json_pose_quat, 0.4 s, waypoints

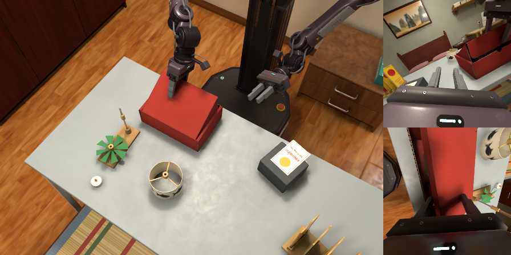R 493 -68 119, 41 1 -91, 91 3 41, 70. L 378 186 129, 98 -21 -4, -20 -85 -48, 30. Base. Camera 1103 429 1205, -41 -29 -87, -55 83 -2
{"right": {"position": [0.493, -0.068, 0.119], "rotation": [0.147, 0.682, 0.701, 0.151], "gripper": 0.070}, "left": {"position": [0.378, 0.186, 0.129], "rotation": [0.100, -0.676, 0.252, -0.685], "gripper": 0.030}, "base": [0.000, 0.000, 0.000]}

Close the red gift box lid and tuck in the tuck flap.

{"right": {"position": [0.491, -0.068, 0.114], "rotation": [0.132, 0.685, 0.704, 0.132], "gripper": 0.092}, "left": {"position": [0.377, 0.246, 0.120], "rotation": [0.142, -0.628, 0.378, -0.665]}}
